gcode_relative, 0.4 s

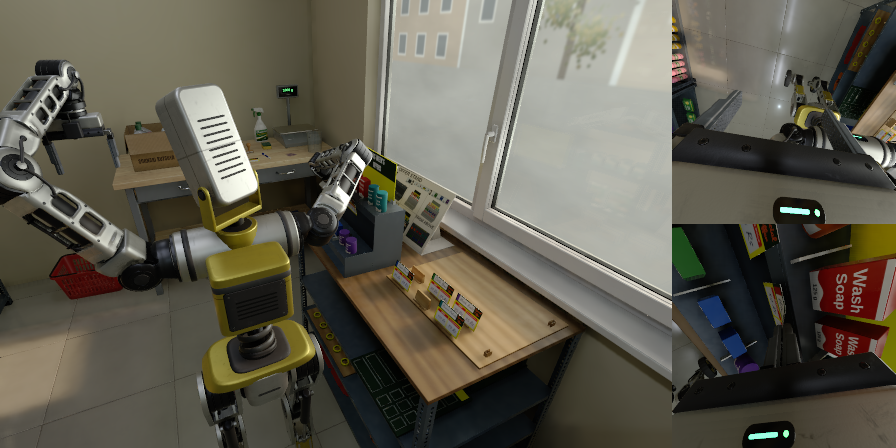R 494 -526 255, -2 -59 -81, -3 -81 59, 0. L 271 299 584, 0 0 -100, 0 -100 0, 110. Base. Camera -753 97 874, 80 -37 -48, -42 -91 0

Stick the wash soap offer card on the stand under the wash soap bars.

T1 G91 G1 X-0.2 Y-5.3 Z0.4 A0.0 B0.0 C0.0 S0.0
